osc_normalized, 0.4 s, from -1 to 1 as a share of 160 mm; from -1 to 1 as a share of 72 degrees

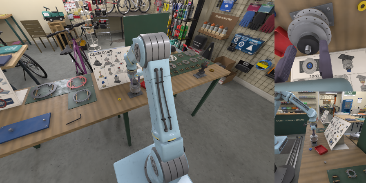R 580 -63 131, -1 1 -100, -1 100 1, 46. Camera 14 151 641, 65 -29 -71, -41 -91 0

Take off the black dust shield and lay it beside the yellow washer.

[0.002, -0.006, -0.003, 0.000, 0.000, 0.000, 0.84]
